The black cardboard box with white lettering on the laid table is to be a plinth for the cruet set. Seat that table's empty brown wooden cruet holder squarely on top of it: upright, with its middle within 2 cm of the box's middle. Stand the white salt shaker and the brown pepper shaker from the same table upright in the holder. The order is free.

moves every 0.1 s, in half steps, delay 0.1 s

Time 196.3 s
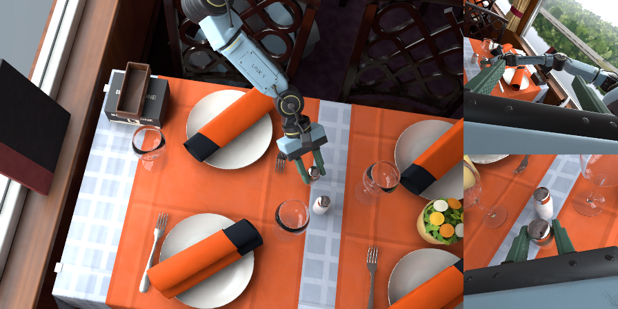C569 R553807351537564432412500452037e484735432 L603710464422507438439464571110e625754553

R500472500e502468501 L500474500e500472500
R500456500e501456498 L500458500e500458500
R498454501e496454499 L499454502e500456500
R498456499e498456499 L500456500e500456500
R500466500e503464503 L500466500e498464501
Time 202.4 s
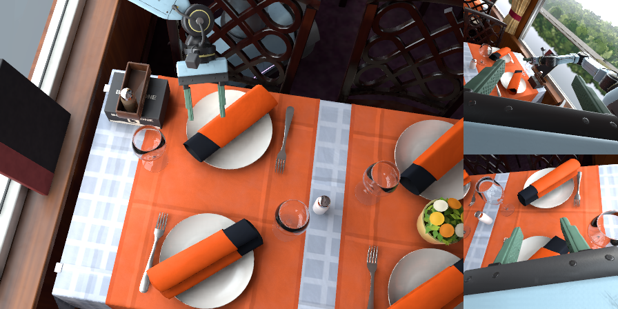C569 R490766371512560421401501485062e421704440 L603698464422507437439464571110e625741553

R598474458498484499500
R598474458498486499503
R596474459498486499500
R598472458496484499500
R598472458496484499500
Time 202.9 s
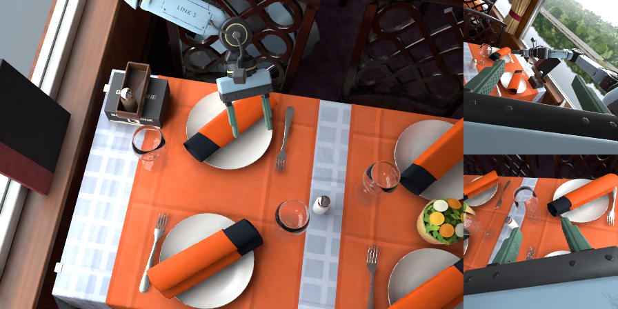C569 R517758360524559422404500471065e440706431 L603698464422507437439464571110e625741553

R598474460498486499500
R598474460498486499500
R596474459496486499503e587492484
R586474463496486499500e582488489
R575478468498488499500
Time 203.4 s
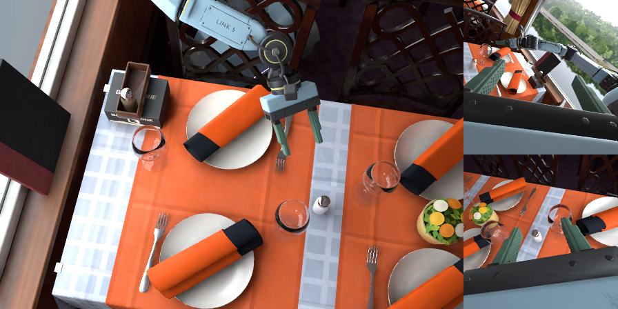C569 R543752349534557425409500459068e462704426 L603698464422507437439464571110e625741553

R554484477498492499500
R535488485498494499500
R517494492
hold
R500502500
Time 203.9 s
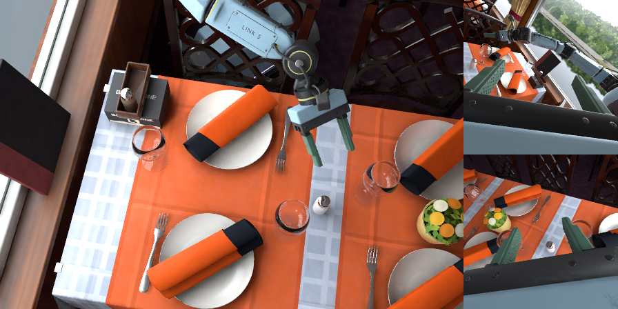C569 R554748344539556427412500453068e471703426 L603698464422507437439464571110e625741553

hold
hold
R500506500e500504500 L500506500e500506500
R500516500e500514500 L500516500e500516500
R500528500e500528500 L500528500e500528500
